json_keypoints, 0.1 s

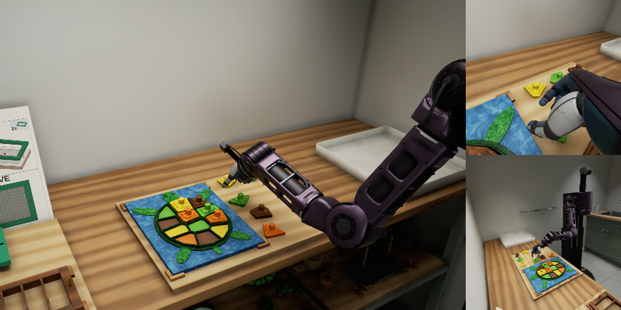R 335 -594 87, 43 -39 -82, -67 -74 -1, 16, tips 13 20 105, 13 59 105, 5 37 62, -8 33 56, -18 33 50. Base. Camera 685 374 679, -31 -84 -45, -94 33 4
{"arm": {"points": [283.2, -548.1, 184.8, 347.0, -581.2, 87.1, 323.0, -607.5, 86.8], "thumb": [12.6, 19.8, 104.6], "index": [12.5, 59.0, 105.4], "middle": [5.2, 36.8, 62.0], "ring": [-8.1, 33.4, 55.9], "little": [-17.9, 32.8, 50.2]}, "base": [0.0, 0.0, 0.000]}

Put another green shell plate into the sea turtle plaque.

{"arm": {"points": [247.1, -580.8, 184.4, 316.5, -603.1, 87.4, 297.5, -632.9, 87.1], "thumb": [12.5, 19.4, 104.6], "index": [12.5, 59.5, 105.6], "middle": [5.2, 36.9, 62.2], "ring": [-8.2, 33.3, 55.9], "little": [-17.7, 32.8, 50.2]}, "base": [0.0, -0.1, 0.000]}
